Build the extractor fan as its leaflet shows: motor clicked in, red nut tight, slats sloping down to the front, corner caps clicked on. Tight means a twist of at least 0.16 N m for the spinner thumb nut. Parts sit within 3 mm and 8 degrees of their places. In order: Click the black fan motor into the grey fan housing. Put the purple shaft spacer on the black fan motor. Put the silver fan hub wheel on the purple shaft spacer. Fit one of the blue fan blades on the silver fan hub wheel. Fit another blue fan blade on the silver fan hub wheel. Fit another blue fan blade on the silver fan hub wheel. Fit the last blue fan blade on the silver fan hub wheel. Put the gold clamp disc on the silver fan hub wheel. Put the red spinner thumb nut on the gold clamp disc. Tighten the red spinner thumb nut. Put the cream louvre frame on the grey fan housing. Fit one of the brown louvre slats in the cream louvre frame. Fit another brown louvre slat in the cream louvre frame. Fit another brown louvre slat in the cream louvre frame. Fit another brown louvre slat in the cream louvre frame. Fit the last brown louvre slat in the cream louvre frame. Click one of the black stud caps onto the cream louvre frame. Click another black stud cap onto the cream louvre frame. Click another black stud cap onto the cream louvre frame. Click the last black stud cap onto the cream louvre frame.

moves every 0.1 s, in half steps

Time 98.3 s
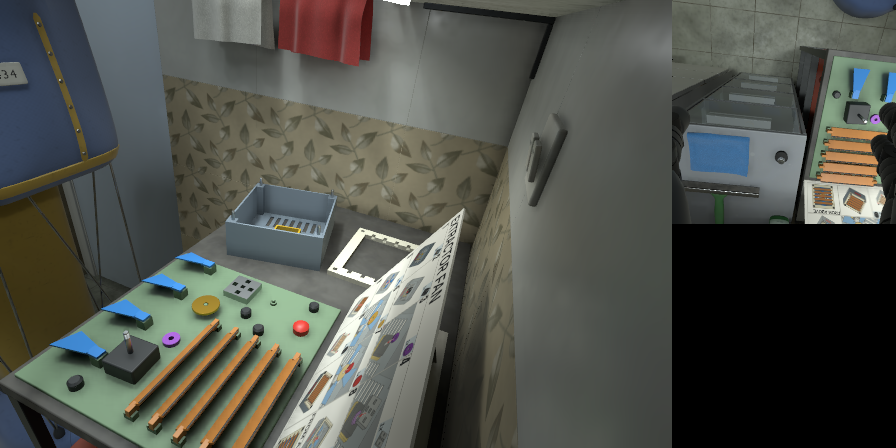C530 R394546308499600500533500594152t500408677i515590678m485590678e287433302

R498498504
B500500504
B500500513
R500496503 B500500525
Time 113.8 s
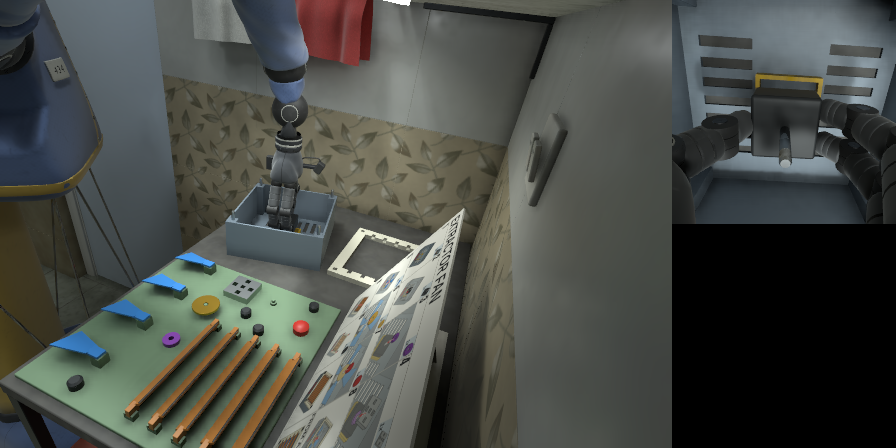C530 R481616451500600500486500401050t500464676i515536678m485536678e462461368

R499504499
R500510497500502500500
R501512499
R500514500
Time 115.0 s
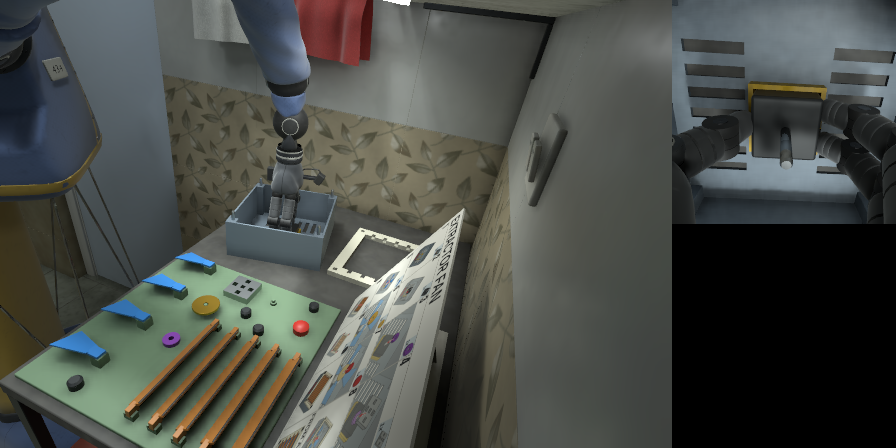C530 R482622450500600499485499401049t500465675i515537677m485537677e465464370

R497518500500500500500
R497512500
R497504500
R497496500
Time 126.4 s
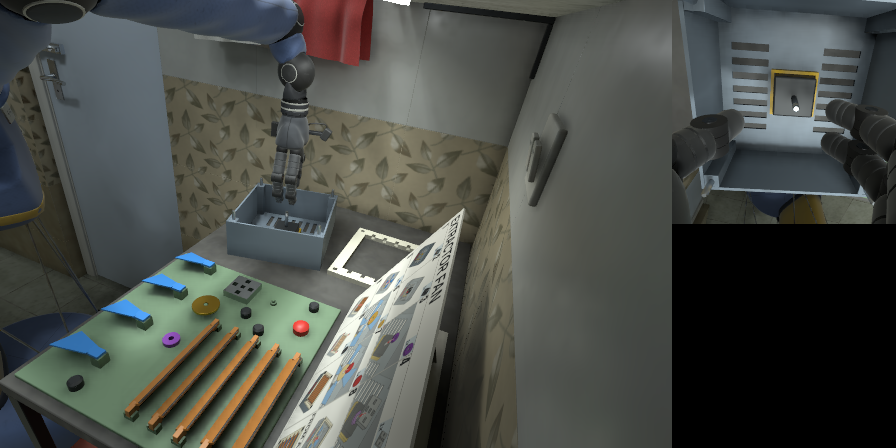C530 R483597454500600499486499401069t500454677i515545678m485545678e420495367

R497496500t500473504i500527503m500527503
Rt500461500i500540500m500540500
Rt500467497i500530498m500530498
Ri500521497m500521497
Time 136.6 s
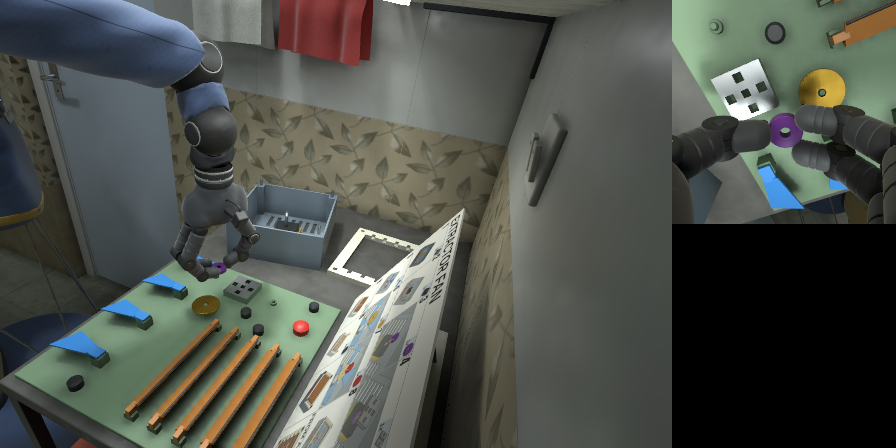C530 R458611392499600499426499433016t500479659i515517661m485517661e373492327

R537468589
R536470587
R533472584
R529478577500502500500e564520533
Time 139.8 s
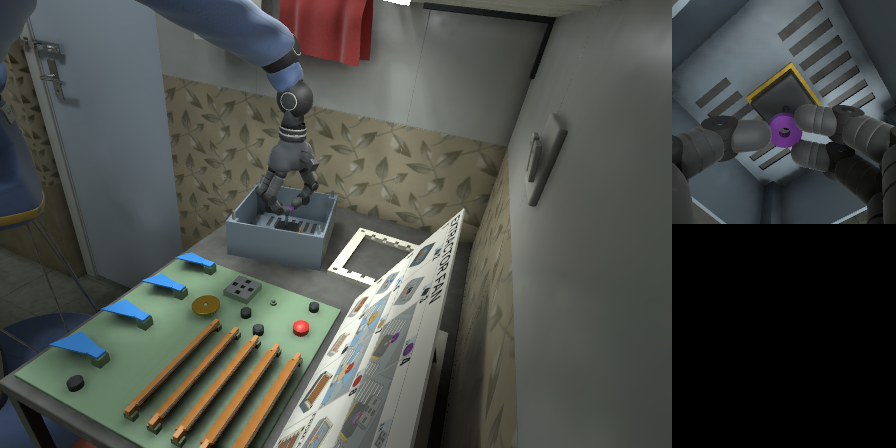C530 R482610451499600499424498435015t500479659i515517661m485517660e415481374

R493506498
R496508498
R497512500
R497516500
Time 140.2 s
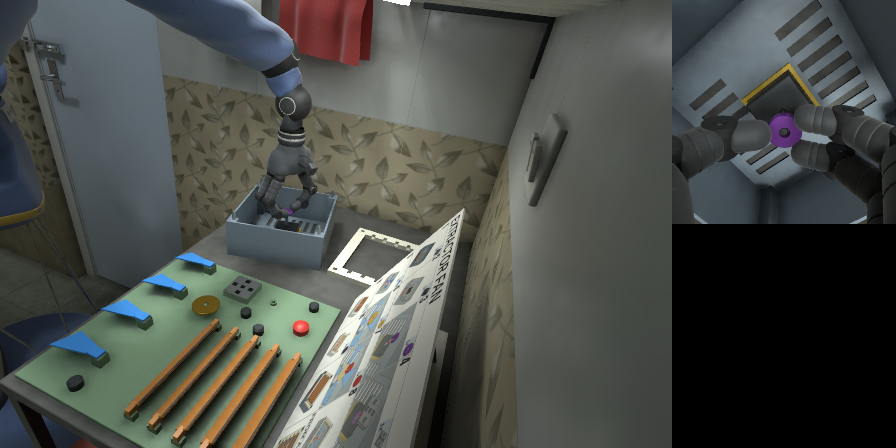C530 R482613450499600499424498435015t500479659i515517660m485517660e416482374

R497522500
R497524500
R497524500
R497522500
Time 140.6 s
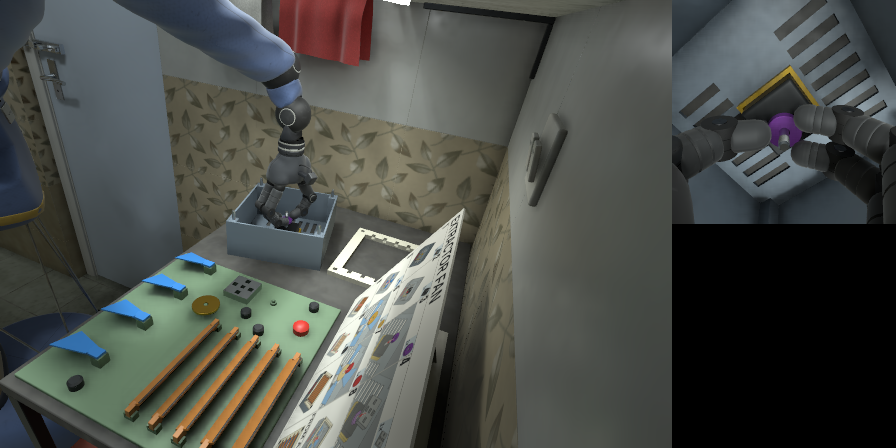C530 R482618450499600499424498435016t500479659i515516660m485517660e418485374

R497516500
R497508500
R497502500
hold
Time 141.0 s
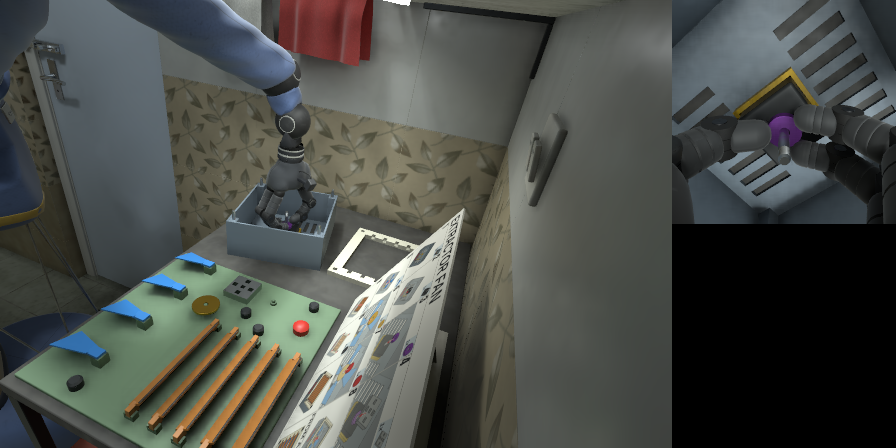C530 R482622450499600499424498435016t500479659i515516660m485517660e419486374

hold
Rt500502499i500498498m500497498
Rt500501500i500499500m500499500
Rt500499500i500501500m500501500
Rt500498500i500502500m500503500
Rt500496500i500504500m500504500
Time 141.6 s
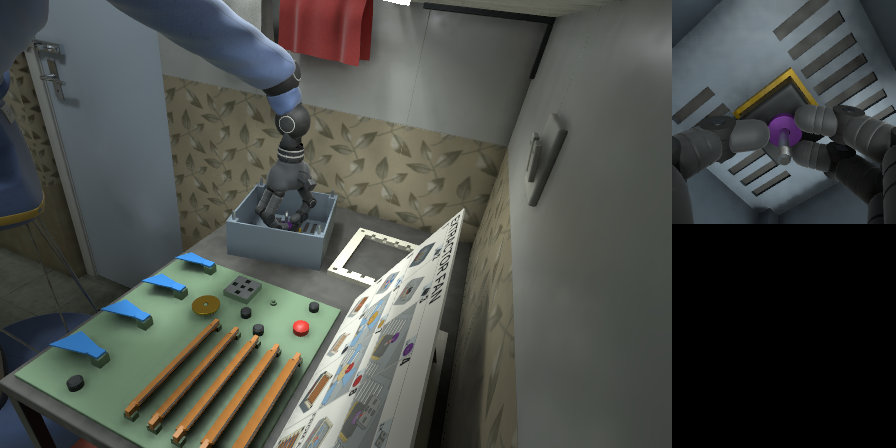C530 R482622450499600499424498435018t500477659i515517660m485518660e419486374

Rt500495500i500505500m500505500
Rt500494500i500508500m500507500
Rt500498500i500506500
hold
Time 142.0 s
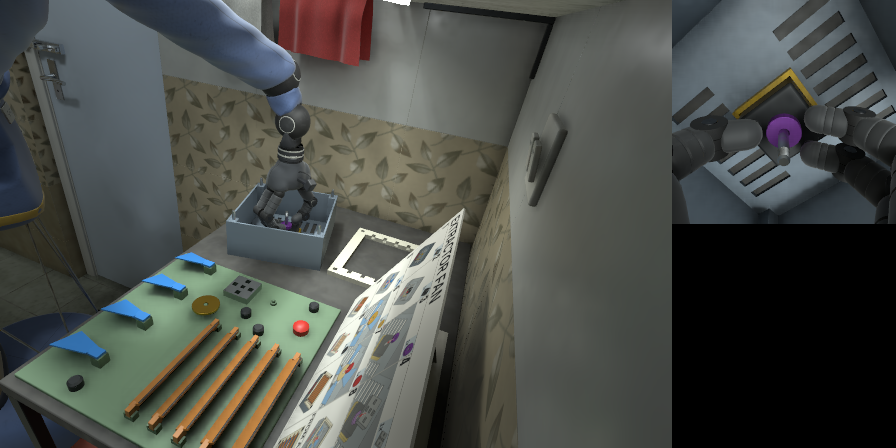C530 R482622450499600499424498435030t500472659i515525660m485525660e419486374

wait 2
R497494500
hold
R496492501
R496488501
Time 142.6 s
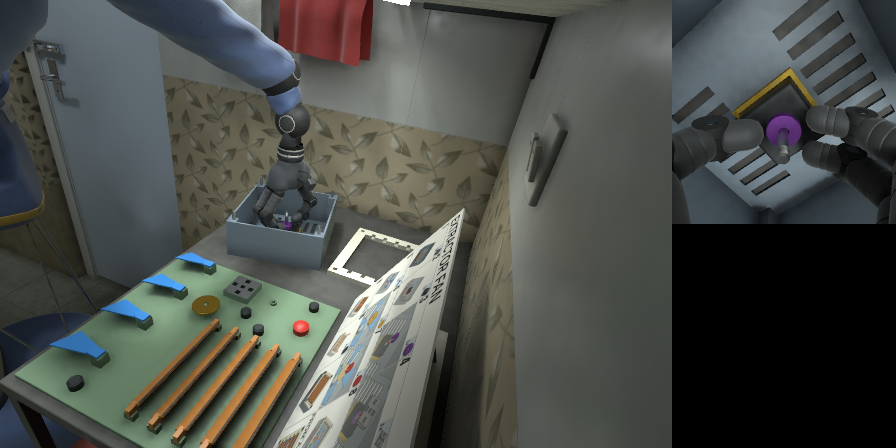C530 R482621450499600499424498435031t500473659i515526660m485526660e419486374

R497478500
R496466496499502499500t500498500i500503500m500503500
R495450486499508499500t500490502i500511503m500511503
R491440473500516500500t500487508i500512509m500512509
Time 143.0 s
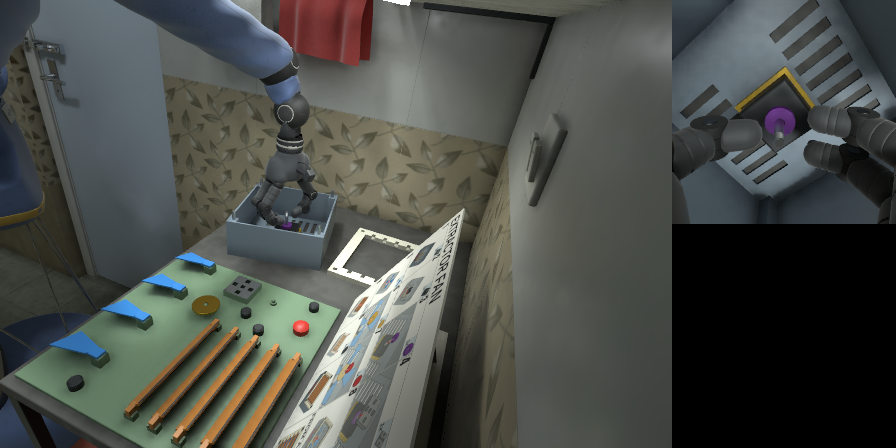C530 R481614449499600499423499437036t500470659i515529661m485529661e416483372

R483438450500528500500t500485512i500510509m500510509
R476446432500538500500i500507508m500507508
R474460420500546500500i500506505m500506505e452502441
R474476412499550501500t500496503i500504503m500504503e442474462
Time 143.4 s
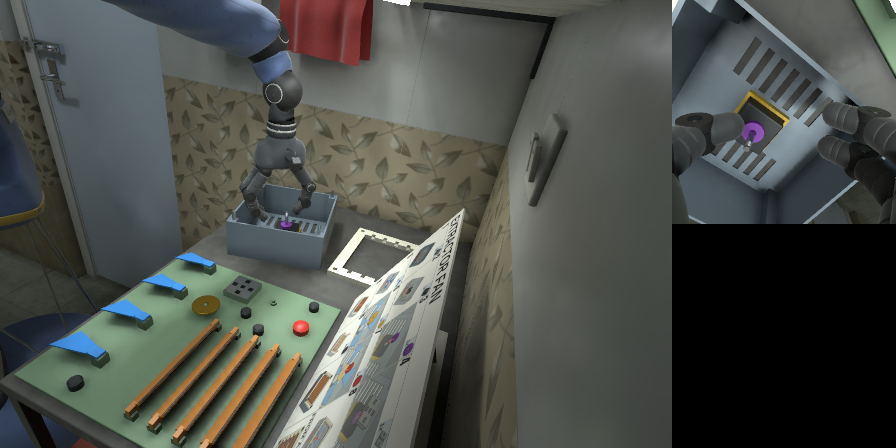C530 R477603435500600500408500460063t500455671i515541671m485541671e405482359

R471488406499554501500t500500501e436462470
R470498404497556500500t500501499e443490455
R470514404499554499500t500503498e453522439
R473532405500552500500e460536438
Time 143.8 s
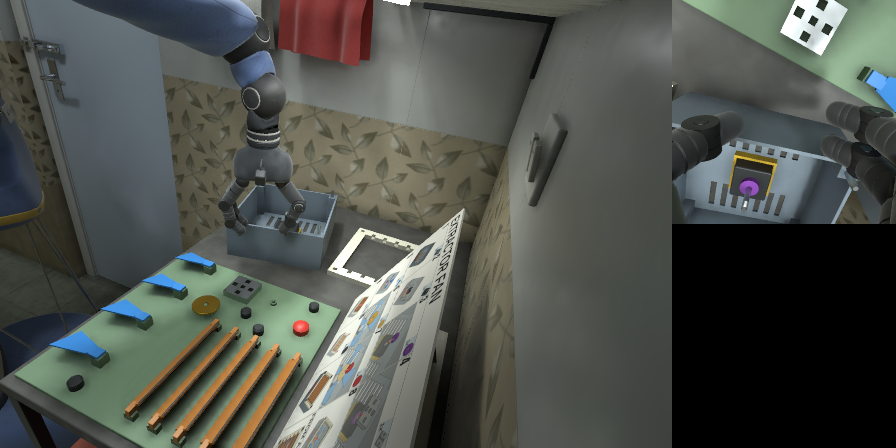C530 R471604414500600500400500501065t500456672i515543673m485543673e391480347

R474540414499548501500t500500499
R476542429497540500500t500499500
R482536446497530500500
R487524463499522499500
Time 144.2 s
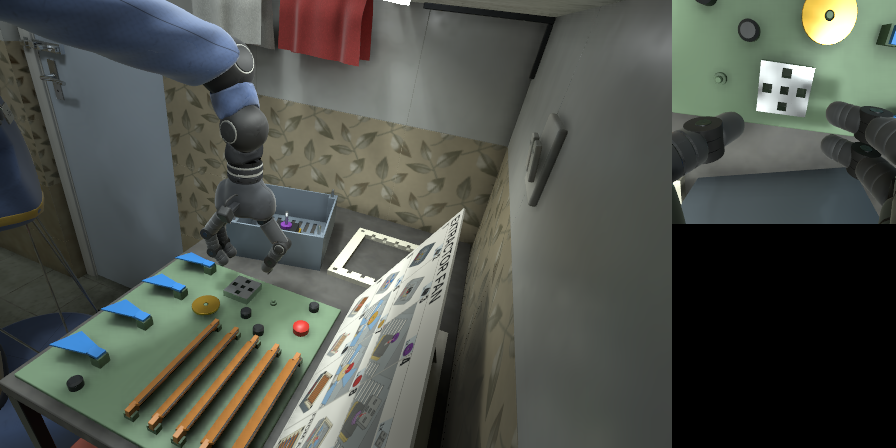C530 R467613398500600500405500532065t500456671i515543673m485543673e384486337

R491514479499514499500
R493504490
R496500496499502501500
hold
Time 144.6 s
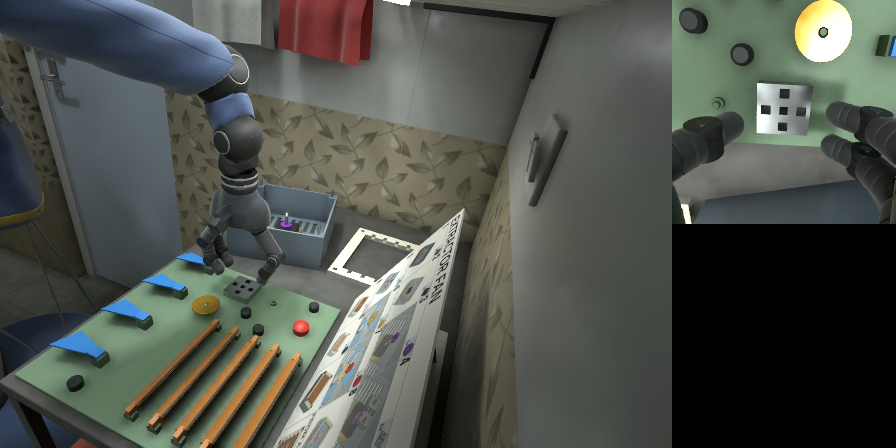C530 R466615394500600500407500538065t500456671i515543673m485543673e382487336

hold
hold
R499502501
R499508501
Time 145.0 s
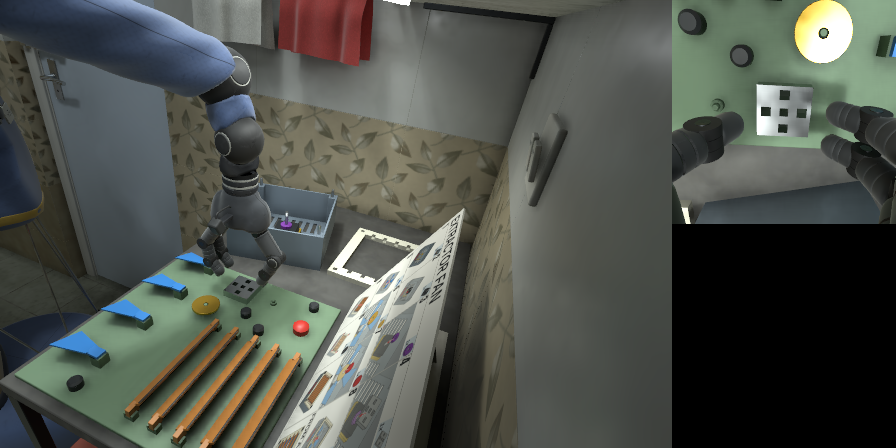C530 R466616394500600499408500538065t500455671i515543673m485543673e383487336

R499518499
R499524499
R497524500
R496520501
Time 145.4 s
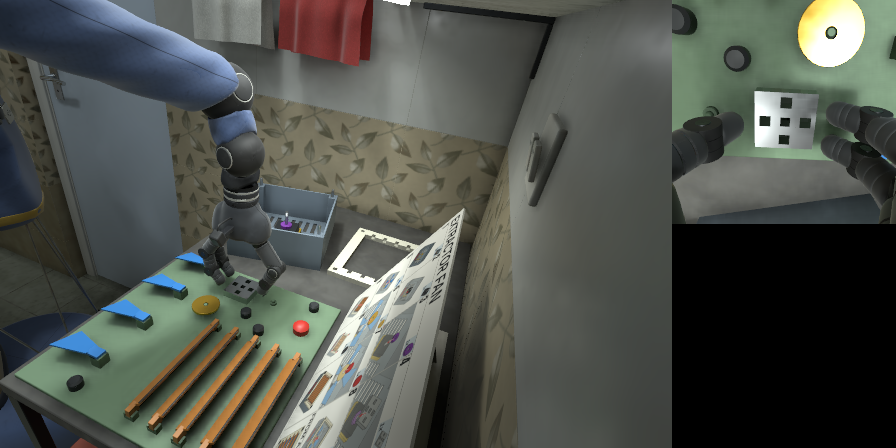C530 R466621394499600500408500538065t500455671i515543673m485543673e385490335

R497512500
R497504500t500502497i500497496m500497496
R497504500t500504499i500498500m500498500
R499508501t500502497i500497495m500497495
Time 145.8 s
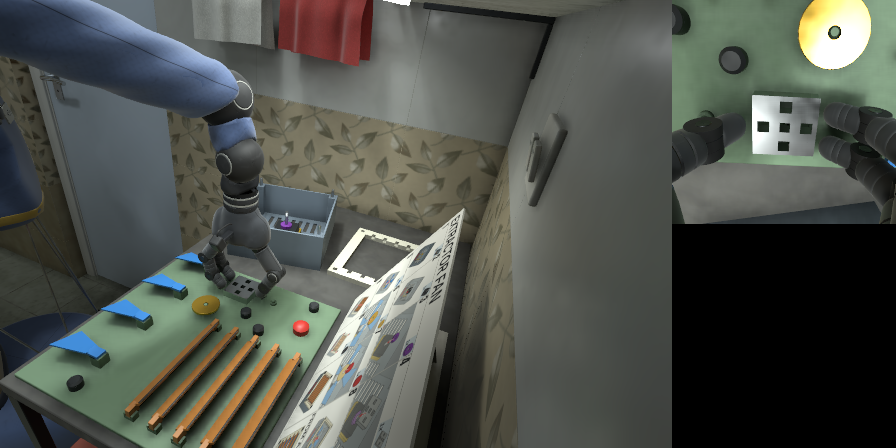C530 R466624394500600499408500538061t500458669i515541671m485541671e386491335

R499510501t500503497i500501500m500501500
R497508500t500502500i500498499m500498499
Rt500500499i500499496m500499496
Rt500501499i500499500m500499500
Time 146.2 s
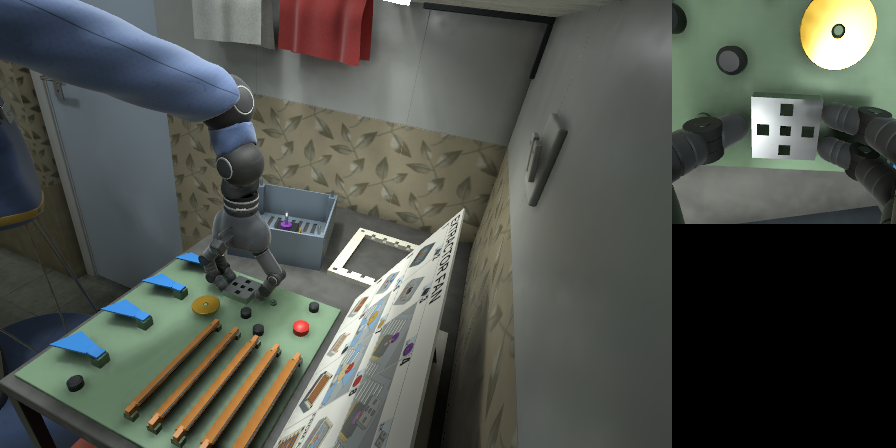C530 R466625394500600499408500538057t500459668i515539668m485539668e386492335

R497502500t500503499i500497499m500497499
Rt500506498i500496499m500496499
Rt500509498i500494498m500493498
Ri500494498
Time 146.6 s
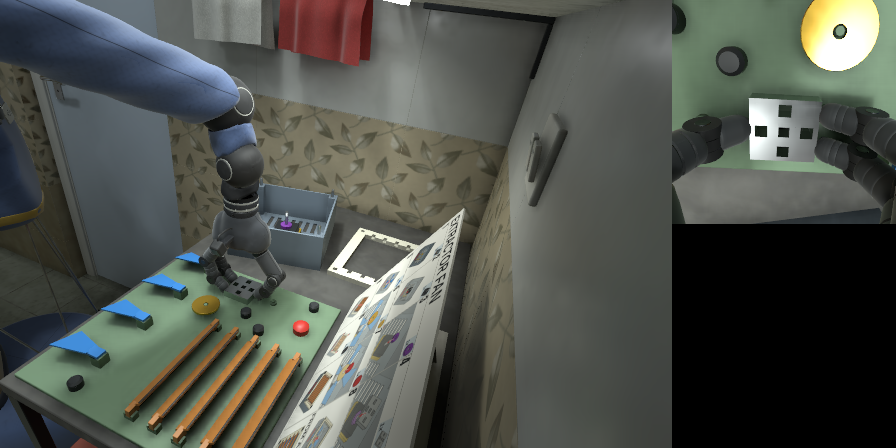C530 R467626394500600499408500538051t500463666i515536667m485536667e386493335

Rt500507498i500495498m500495498
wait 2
Rt500507497i500496498m500496498
hold
Rm500495498
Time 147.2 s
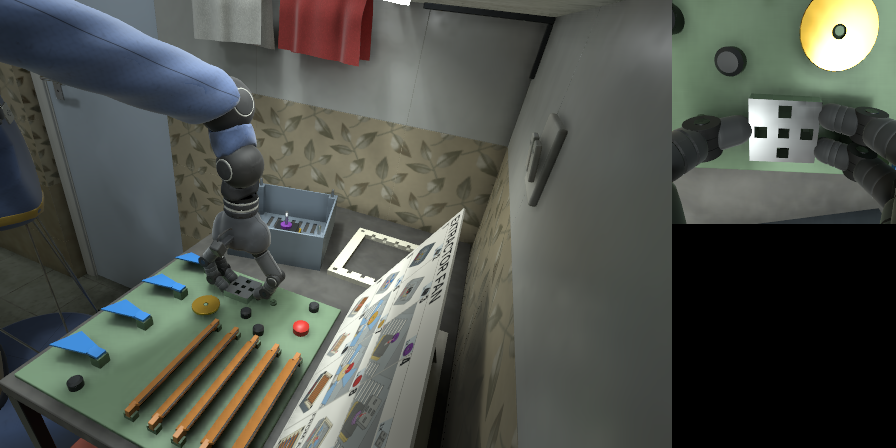C530 R466626394500600499408500538050t500463665i515535666m485536666e386493335

hold
hold
R499492501
R497486503
R498478504
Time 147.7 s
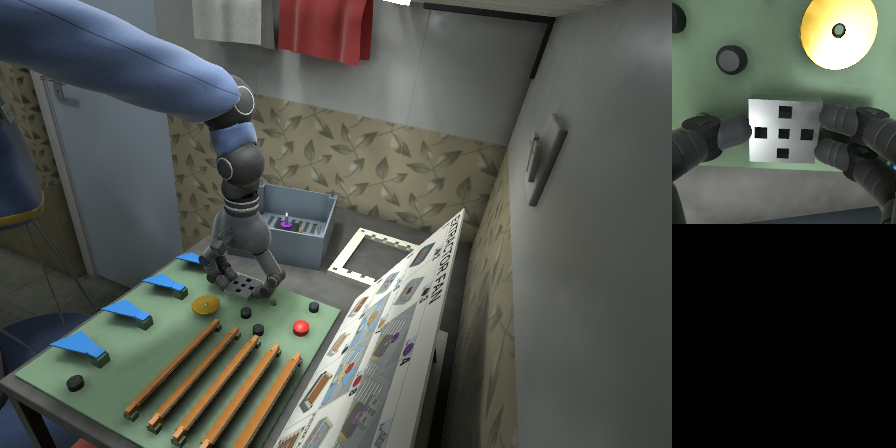C530 R466625394500600499408500538050t500464665i515536666m485536666e386492335

R500466511500498500500
R502452520
R506440533500496500500
R510432546500494500500
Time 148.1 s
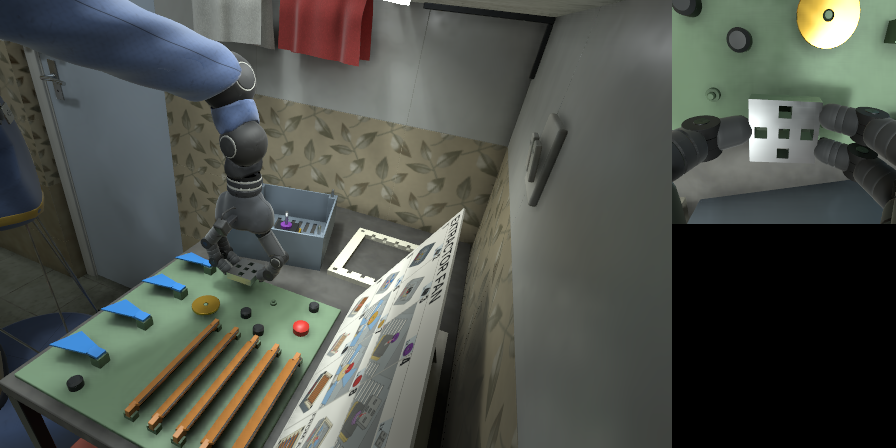C530 R467618397500600499407500537050t500463665i515536666m485536666e386489337

R513432560500492500500
R515438571500492500500
R519452581500490500500e543480548
R522466587500490500500
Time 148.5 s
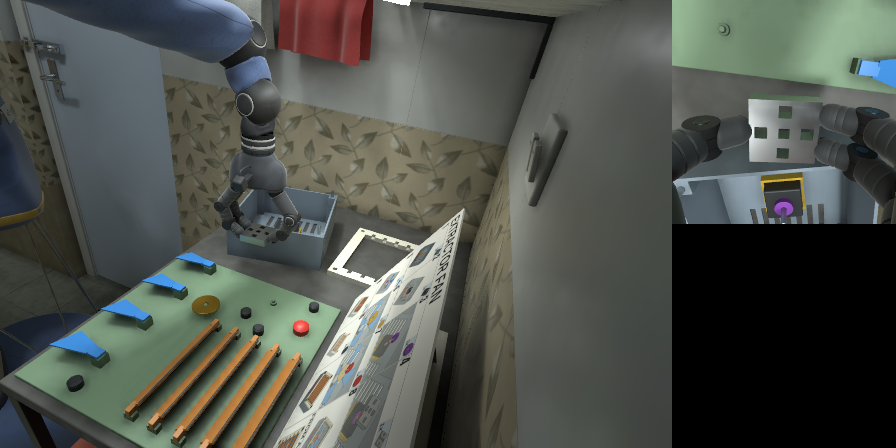C530 R472603414500600499405500530050t500463665i515536666m485536666e392483346

R523480591500490500500
R525492595503488500500
R523504594503488500500
R521510588501490499500
